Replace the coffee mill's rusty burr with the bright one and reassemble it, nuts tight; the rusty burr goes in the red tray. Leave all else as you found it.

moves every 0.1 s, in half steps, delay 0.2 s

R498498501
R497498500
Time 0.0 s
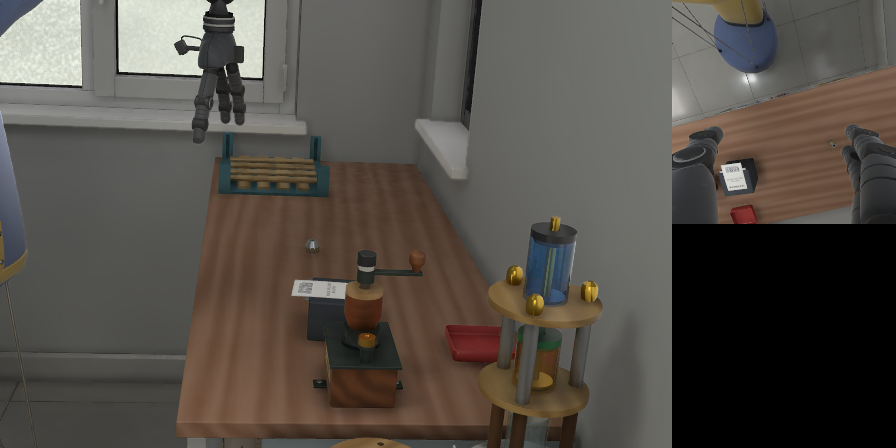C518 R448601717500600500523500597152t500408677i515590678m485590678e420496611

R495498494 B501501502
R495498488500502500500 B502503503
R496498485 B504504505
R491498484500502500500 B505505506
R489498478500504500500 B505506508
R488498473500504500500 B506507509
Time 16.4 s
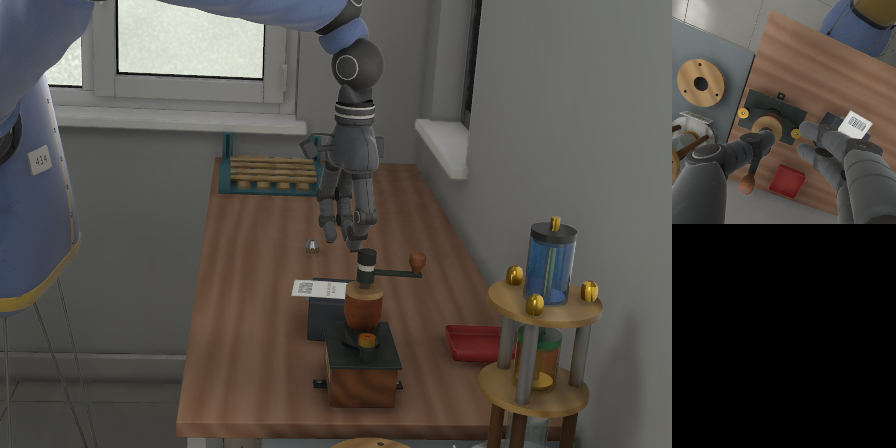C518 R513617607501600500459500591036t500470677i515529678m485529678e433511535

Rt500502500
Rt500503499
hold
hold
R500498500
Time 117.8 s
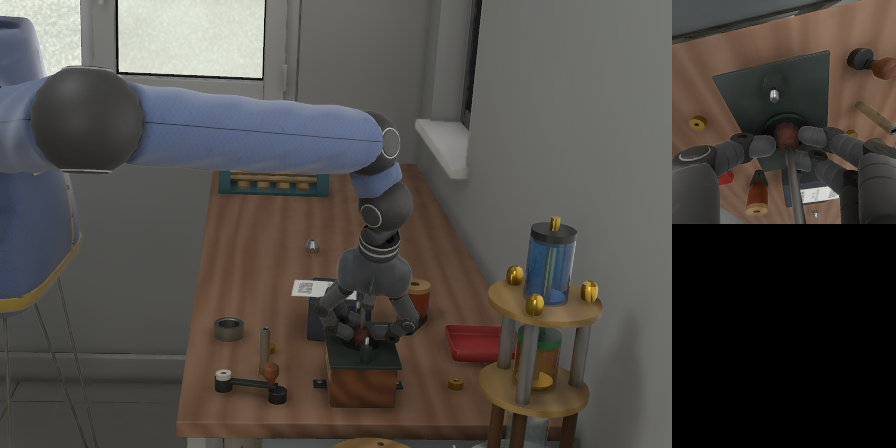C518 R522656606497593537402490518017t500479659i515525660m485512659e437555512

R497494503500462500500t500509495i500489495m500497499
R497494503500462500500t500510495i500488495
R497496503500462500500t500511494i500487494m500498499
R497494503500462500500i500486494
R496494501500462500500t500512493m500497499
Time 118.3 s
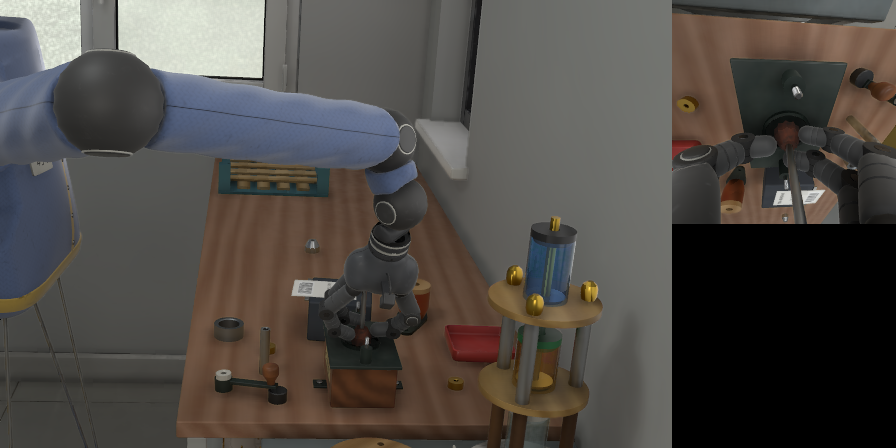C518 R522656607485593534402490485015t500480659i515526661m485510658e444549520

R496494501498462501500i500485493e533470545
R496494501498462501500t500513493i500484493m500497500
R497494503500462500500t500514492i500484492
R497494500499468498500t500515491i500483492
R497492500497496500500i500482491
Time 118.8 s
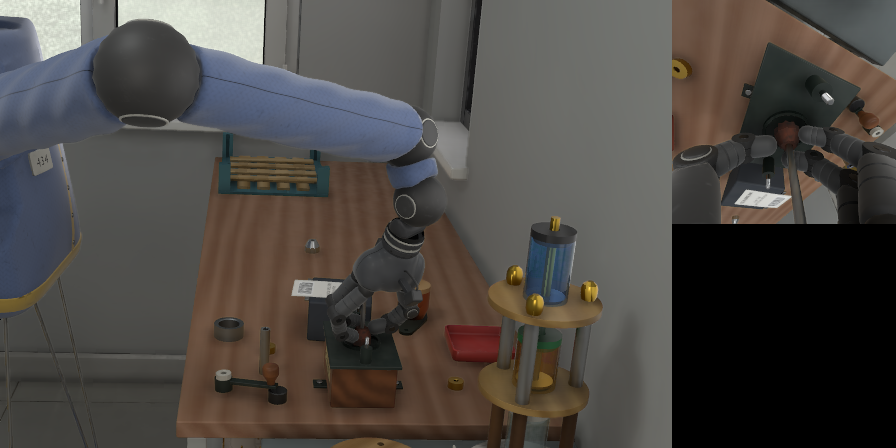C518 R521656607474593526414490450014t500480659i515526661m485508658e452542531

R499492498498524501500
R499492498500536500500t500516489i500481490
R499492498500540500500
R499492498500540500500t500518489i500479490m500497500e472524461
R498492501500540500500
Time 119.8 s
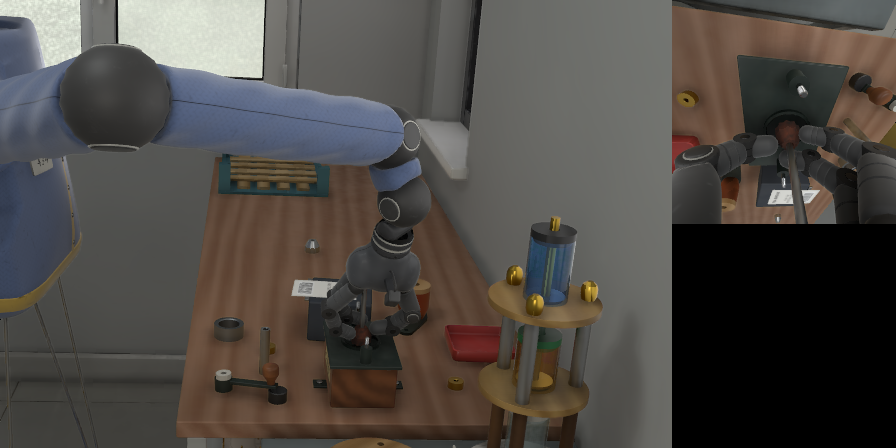C518 R522655607488593535401490493012t500481660i515526662m485505659e440551516

R496490501500534500500e475514477
R497490503500506500500t500521484i500475485e495504494
R495490504500478500500e514490514
R497488505500466500500e524482525
R497488505500464500500t500522483i500474484m500499500e527480529
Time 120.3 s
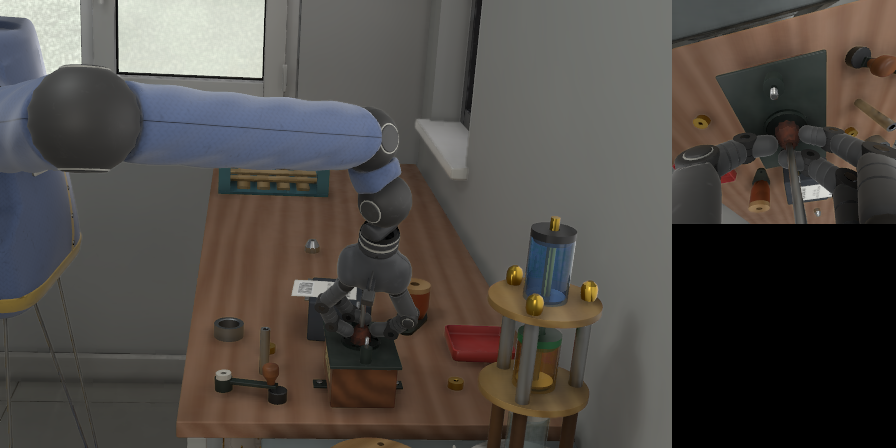C518 R522655606495593536401490512011t500481660i515526662m485504658e438553514

R495488504501464502500e530478532
R495488504500466500500i500473483
R495488504500478500500t500523482
hold
R496490501t500524481i500472482
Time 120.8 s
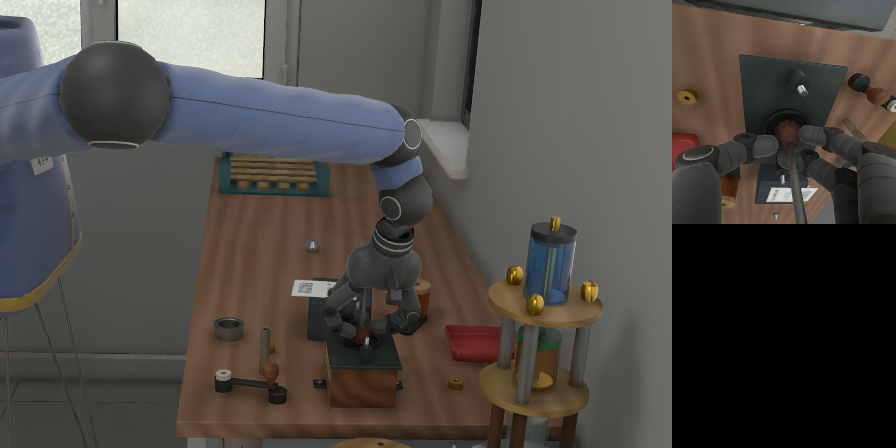C518 R522654607484593533403490480011t500482660i515527662m485504658e444547521

hold
Rt500519486i500477487
R496492501t500507496i500492496
R496494501t500499500i500501500m500501500
Rt500498500i500502500m500503500
Rt500496499i500504500m500504500
Rt500496499i500506500m500505500
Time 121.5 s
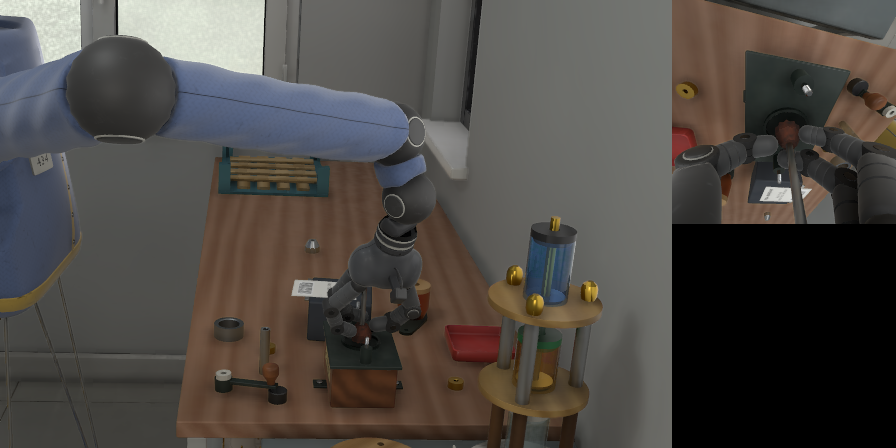C518 R522654607483593533403490478011t500481660i515526662m485503658e444547521

Rt500493499i500507499m500518501
Rt500495499i500502498
Rt500497499i500498498m500514501
Ri500494499
Rt500501500i500493500m500503501
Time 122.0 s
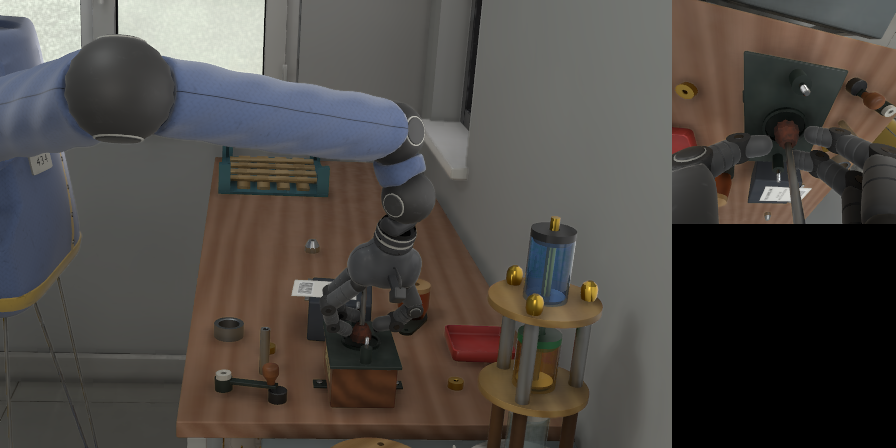C518 R522654606483593533403490479030t500473659i515532661m485520659e444547521

hold
hold
hold
hold
hold
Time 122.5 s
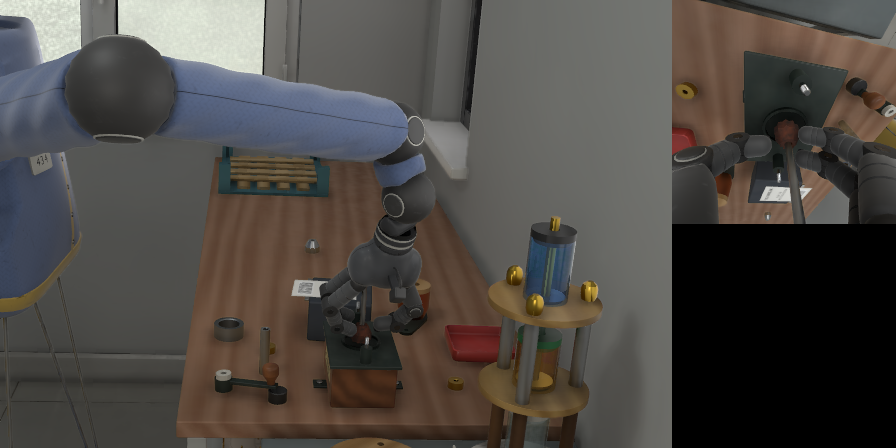C518 R522654607483593533403490479028t500474658i515525660m485524660e444547521

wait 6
R499504498
R498510494
R499514496
R499512498
R498506501
hold
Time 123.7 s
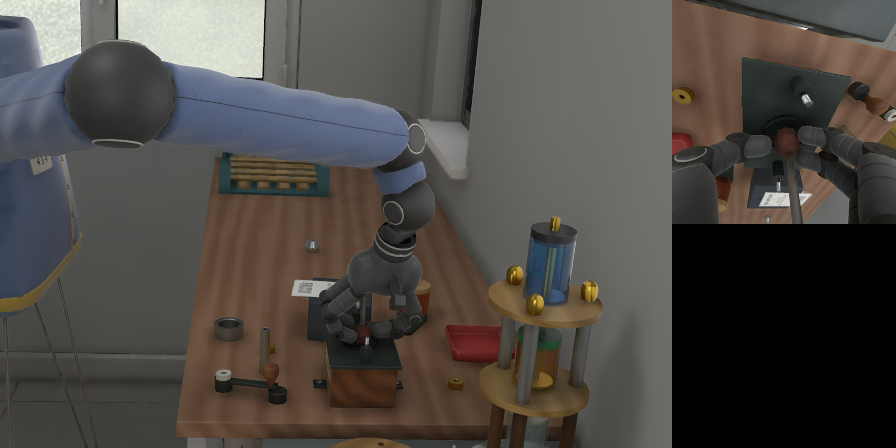C518 R522657605483593533403490478028t500474658i515525660m485524660e444549520

hold
Rt500504500i500495500m500495500
hold
Ri500499500m500499500
Rt500498500m500499499
Rt500507496i500493497m500492496
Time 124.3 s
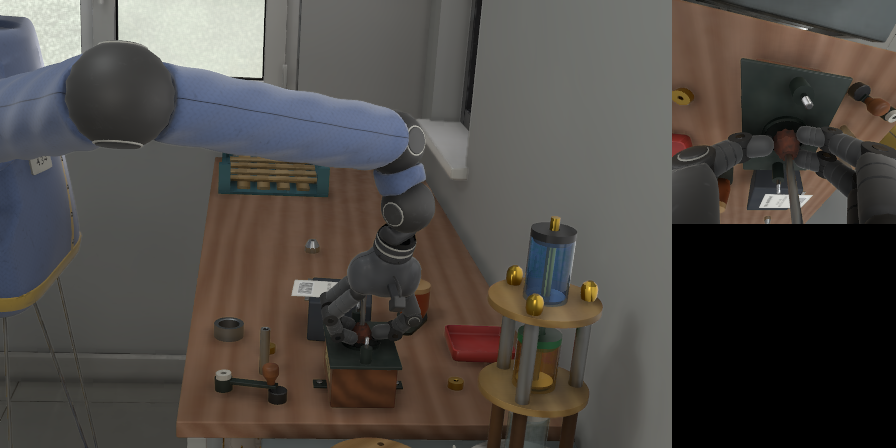C518 R522657605483593533403490479024t500477659i515524660m485523661e444549521

Rt500515491i500485493m500484492
Rt500522487i500479490m500479489
R498500501i500480490
Rt500522487i500479490m500479489
hold
hold
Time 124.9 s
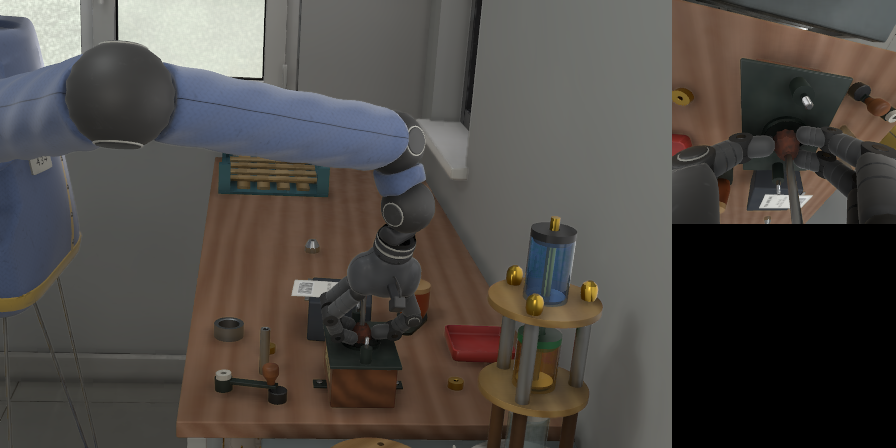C518 R522657605483593533403490479022t500478658i515523660m485522660e444549521

R498494501500484500500
R500488503500466500500
R501488504500462500500
R498486504500462500500
R500484503499462498500e531462552
R500484503499466498500e527468548
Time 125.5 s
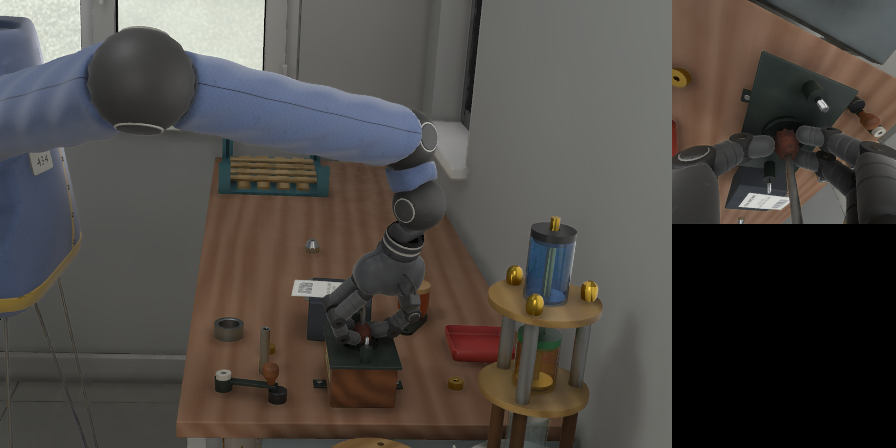C518 R522656605475593527412490454022t500478659i515523661m485522661e450544528

R498486501500494500500e508494512
R498488501500524500500
R499488498500536500500
R497488500500538500500
R498488501500538500500
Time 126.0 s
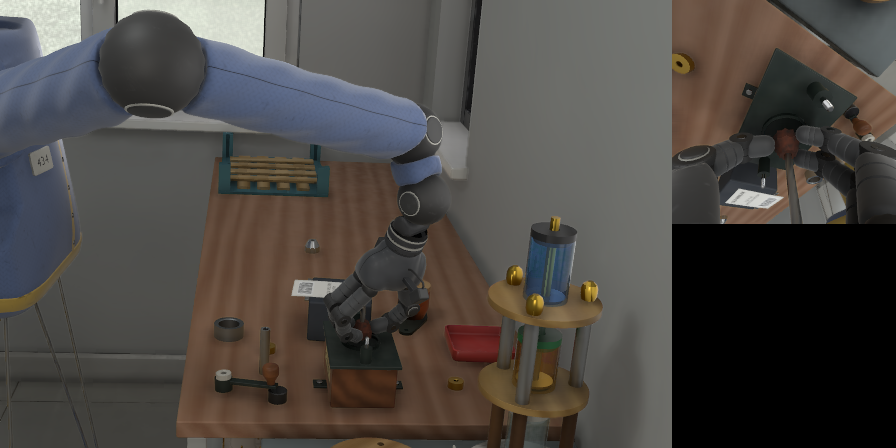C518 R521655605475593528411490455021t500478659i515523661m485521661e449543528

R498488501500538500500
R498488501500538500500
R498488501500538500500
R498488501500538500500e469518466
R498488501500538500500
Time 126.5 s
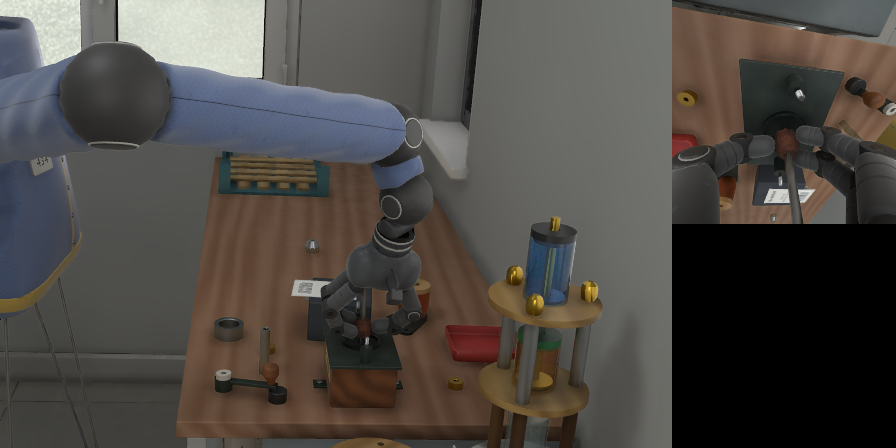C518 R522654605487593534401490490021t500478659i515523661m485522661e441550517

R497488503500538500500
R498490501502532499500
R498490501500504500500
R500488503500476500500
R501488504500464500500
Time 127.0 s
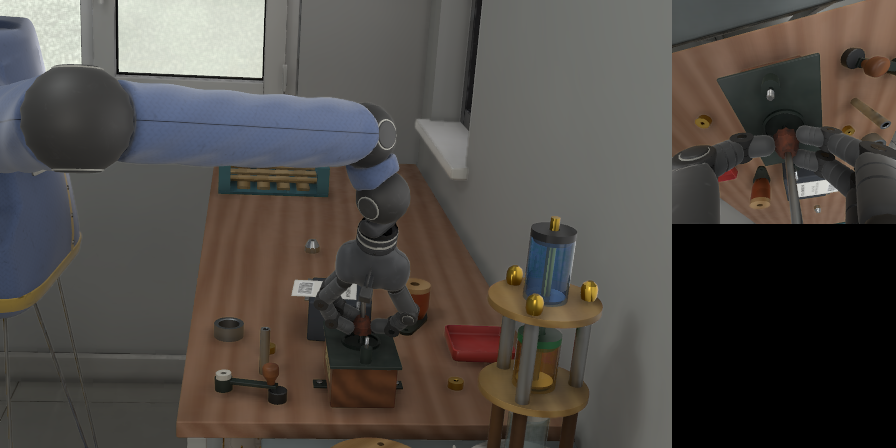C518 R522653605497593537402490516021t500478659i515523661m485521661e435554512

R500488503500462500500i500478487m500479487e533474535
R500488503500460500500e532468538
R500486503500462500500
R498488501500476500500
hold
